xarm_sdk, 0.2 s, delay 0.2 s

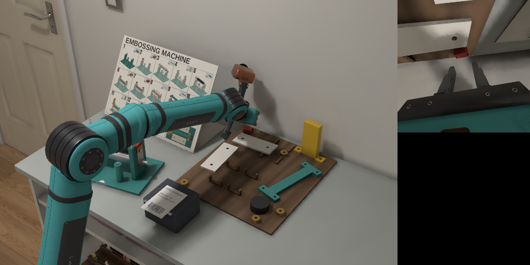R 861 -366 60, 70 -9 -71, 12 99 0, 37. Base. Camera -660 -690 1117, 77 26 -58, 29 -96 -3
arm.set_servo_cartesian([860.6, -365.7, 60.1, 179.9, 44.8, 172.8])
arm.set_gripper_position(288)
base.move(0.0, 0.0, 0.0)

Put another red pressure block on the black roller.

arm.set_servo_cartesian([861.1, -366.9, 48.4, 180.0, 44.8, 172.8])
base.move(0.1, 0.0, 0.0)
